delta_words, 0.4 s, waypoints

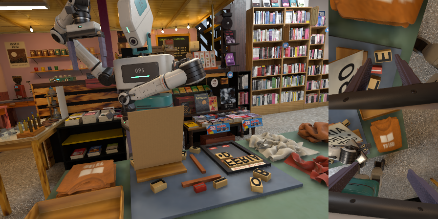R -316 -60 754, 0 100 0, -98 0 19, 128. L -169 346 739, 0 100 0, -52 0 85, 59. Base. Camera 423, -2 20 98, 100 8 0

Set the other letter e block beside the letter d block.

R right 0 L right 1 down 32 cw 1 B500500500
